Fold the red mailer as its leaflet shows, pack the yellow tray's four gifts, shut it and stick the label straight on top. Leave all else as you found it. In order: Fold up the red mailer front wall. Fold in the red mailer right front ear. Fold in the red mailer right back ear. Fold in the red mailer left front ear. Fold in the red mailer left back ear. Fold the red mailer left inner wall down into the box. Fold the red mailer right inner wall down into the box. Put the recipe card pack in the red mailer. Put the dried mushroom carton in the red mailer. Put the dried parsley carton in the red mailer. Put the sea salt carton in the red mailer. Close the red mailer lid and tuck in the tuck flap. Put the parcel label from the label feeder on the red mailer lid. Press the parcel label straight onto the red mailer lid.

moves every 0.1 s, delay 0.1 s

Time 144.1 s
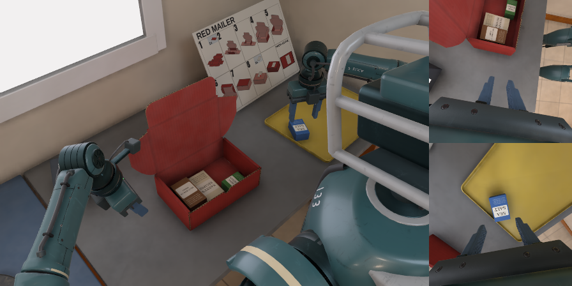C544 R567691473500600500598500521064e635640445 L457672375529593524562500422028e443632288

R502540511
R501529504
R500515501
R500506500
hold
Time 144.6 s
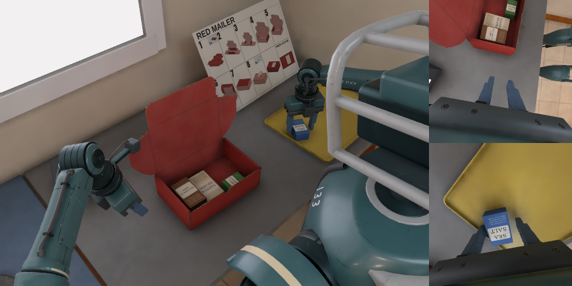C544 R567704476500600500598500521064e634644445 L457672375529593524562500422028e442632288

hold
R500500500500500500472
hold
hold
hold
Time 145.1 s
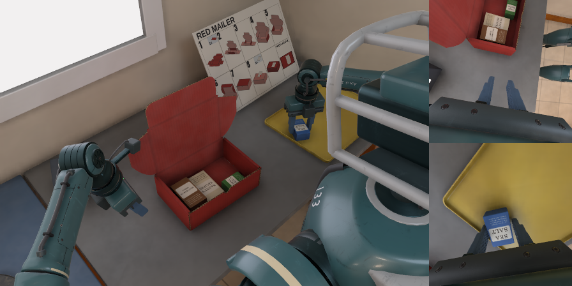C544 R567704476500600500598500521045e634644445 L457672375529593524562500422028e442632288

hold
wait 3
R499476500500499500500
R496454497500498500500
R486452487500495501500
R475464476500492500500e486488506
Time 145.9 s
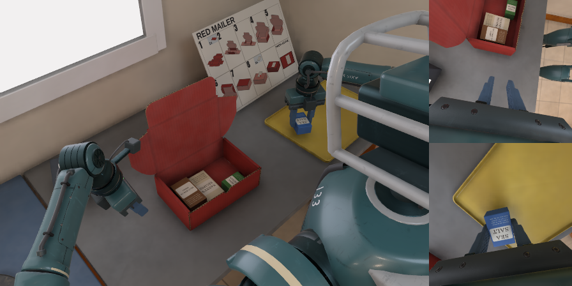C544 R566691475500600500597500523045e634640446 L457672375529593524562500422028e442632288

R465477469500490500500
R460487465500490500500
R457492465499491500500
R455493467499491500500
R454494468500491500500
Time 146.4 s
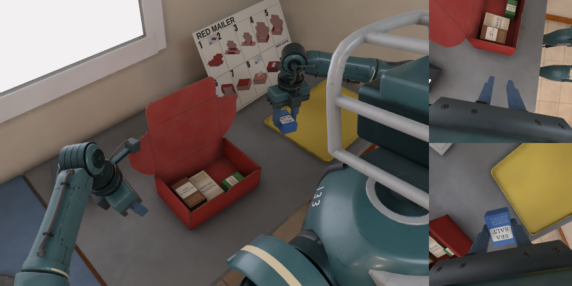C544 R545682458500600500592500540045e616638450 L457672375529593524562500422028e442632288

R454495468500491501500
R453495470500490501500
R452496473500490500500
R450498476500491500500
R451503479500491501500
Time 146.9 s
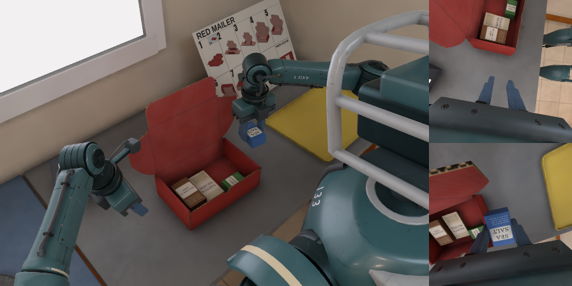C544 R520679441501600500583499556045e590638448 L457672375529593524562500422028e442632288

R459518484500494501500
R470534489500497501500
R484546494
R495550498
R501537500
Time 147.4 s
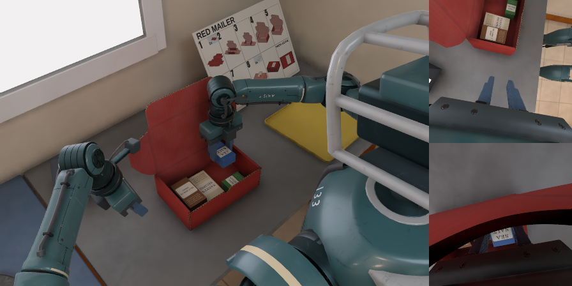C544 R503698435500600500578500562045e577646442 L457672375529593524562500422028e442632288

R501520501
R501509501
R500505500
R500502500
hold
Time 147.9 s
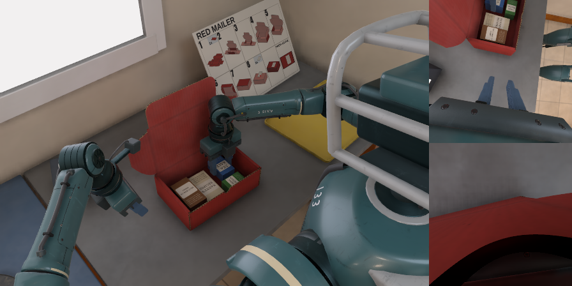C544 R503704435500600500578501562045e578649441 L457672375529593524562500422028e442632288

hold
R501500500500499500514 L489494518506500496500
R501496500500499500509 L477489535512501492500e497500518
R501477499 L472487542514501490500
R503457497500501500500 L472486542515501490500
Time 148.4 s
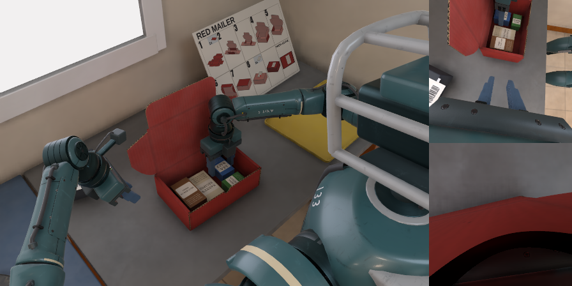C544 R504700435500600500578500563059e578647442 L449668387538585536562505422028e442632295

R505454495498505500500 L473488542515501490500
R507463494495509499500 L473493543514501491500
R508472494492513499500 L476503543510500494500
R508478493490516500500 L481512541505500497500
R509480493490517500500 L498514532498500495500e508501540
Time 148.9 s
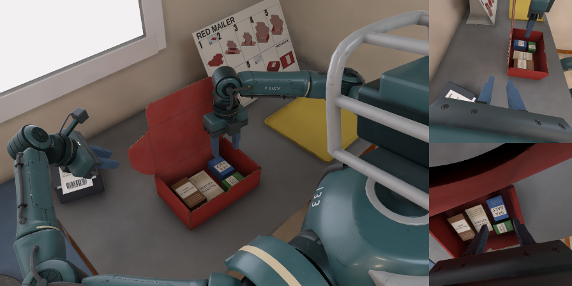C544 R508679431498599488590507544054e581640445 L435668411550570550562511422028e443637316

R510481494490516500500 L515513522492500493500
R511481494490516500500 L522510517489499492500
R511482496490517500500 L521509515489499492500
R511482499490517500500 L513506509493500495500
R511481501491516500500
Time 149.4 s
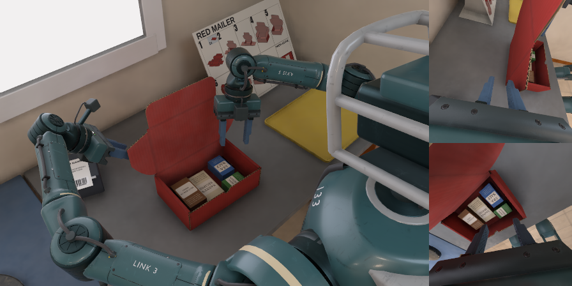C544 R513670429493596472598512515054e589639447 L444673419559570539562491422028e447637331

R510481503491516500500 L500500500
R510482506490517500500 L500500500500500500500
R509483509490517500500
R508484510490516500500
R507484511490516500500
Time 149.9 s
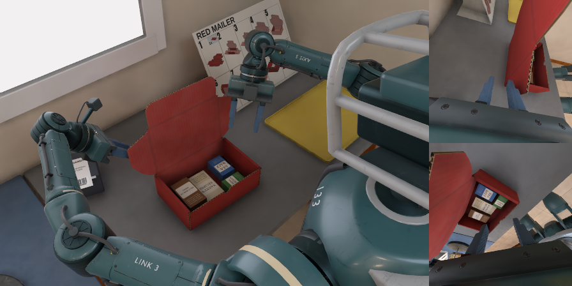C544 R519660432482590459598512482054e598639449 L444673419559570539562491422028e447637331

R505484513490517500500
R502485516491517500500
R499486517491516500500
R494488517490516500500
R491490518490517500482
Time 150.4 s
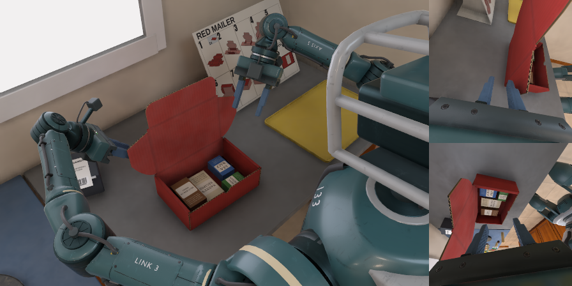C544 R519652441468581451587505451054e603638450 L444673419559570539562491422028e447637331

R488491518491517500500
R487492518491517500500
R486493517491516500500
R485493519491516500500
R481491525494512500500
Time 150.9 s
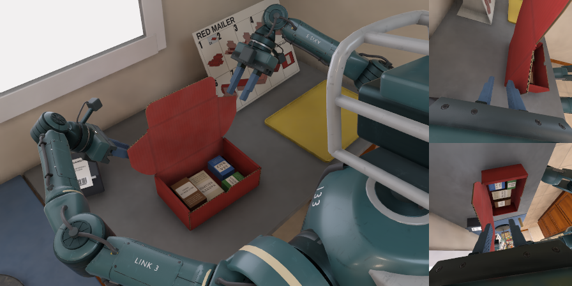C544 R511647452451572450566492425036e600637450 L444673419559570539562491422028e447637331

R479490530496507500500
R485494519
R495499506
R500500501
hold
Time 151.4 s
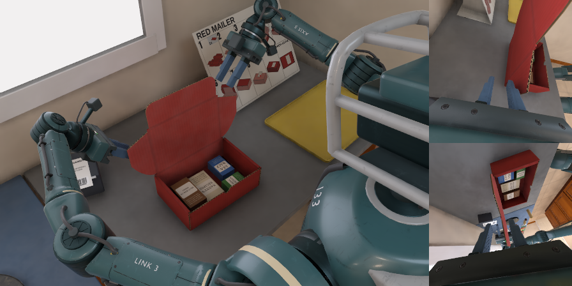C544 R506644459449570450563491423036e592634448 L444673419559570539562491422028e447637331

R499502499501500500494
R493509494
R488517489500500500490
R485520485
R485521485500500500493
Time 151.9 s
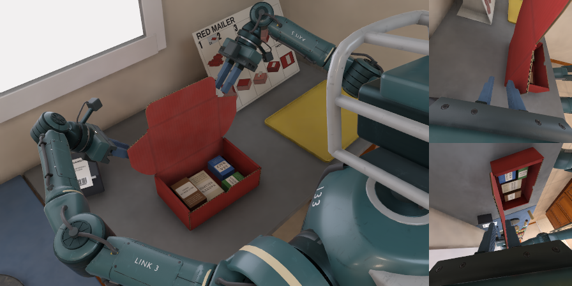C544 R501650455449571451563491423022e591637448 L444673419559570539562491422028e447637331

R485521486
R486519487500500500486 L501500499500500500513
R492511491 L504500497
R498503497 L509501494500500500525
L513500491
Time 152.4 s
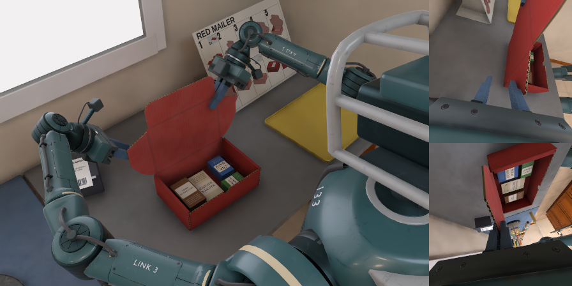C544 R496658449449571450563491423003e589641447 L446673417559570539562491422046e446638329

L516499490500500500510
L521499492
L525498496
R498501501500503501500 L526499503e499499495
L524499508499500499490e501498503
